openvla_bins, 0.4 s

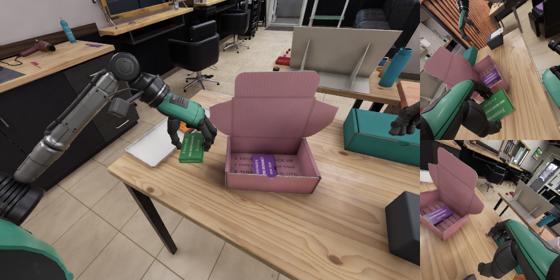R 384 5 343, -11 74 66, -7 -67 74, 62, tips 15 8 124, 21 85 125, 4 86 125, -13 86 121, -27 88 109. L -43 12 465, 7 73 68, -100 2 9, 53, tips 16 -13 125, 24 -81 126, 6 -81 125, -10 -43 56, -22 -42 51. Base. Head 22 33. Camera 435, -7 -74 -67

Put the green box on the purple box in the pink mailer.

128 128 128 128 128 128 166 128 128 128 128 128 128 128 128 128 128 128 128 128 128 128 199 130 123 130 134 132 101 128 128 128 128 128 128 128 128 128 128 128 128 128 128 128 128 128 128 128 128
